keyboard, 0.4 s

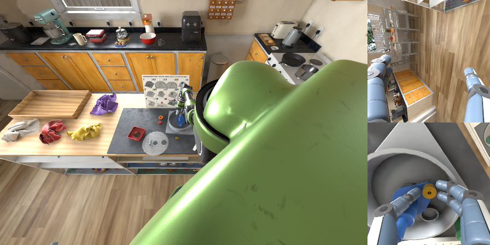R -23 851 670, 0 100 0, 61 0 79, 27, tips 0 -22 145, 12 21 146, -12 22 146. L -544 656 -180, -82 57 9, 57 82 -6, 126, tips 0 75 145, 12 -74 147, -12 -74 147. Base. Head -54 56. Camera 922, 0 83 56, 100 0 0

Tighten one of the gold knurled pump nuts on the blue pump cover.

R> s1
